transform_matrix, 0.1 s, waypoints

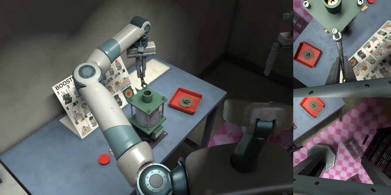R 455 -345 418, 1 0 -100, 0 -100 0, 128. L 698 201 268, 0 0 -100, -4 100 0, 13. Base. Camera -313 318 1088, 71 -10 -69, -14 -99 0
right matrix: 1.000 0.000 0.006 0.455 0.000 -1.000 0.000 -0.345 0.006 0.000 -1.000 0.418; gripper: 0.128
left matrix: -0.999 -0.042 0.002 0.698 -0.042 0.999 -0.004 0.201 -0.002 -0.005 -1.000 0.268; gripper: 0.013
base: 0.000 0.000 0.000

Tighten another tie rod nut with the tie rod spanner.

right matrix: 1.000 0.000 -0.001 0.455 0.000 -1.000 0.001 -0.345 -0.001 -0.001 -1.000 0.418
left matrix: -0.999 -0.042 0.004 0.698 -0.042 0.999 -0.004 0.201 -0.004 -0.004 -1.000 0.268; gripper: 0.000
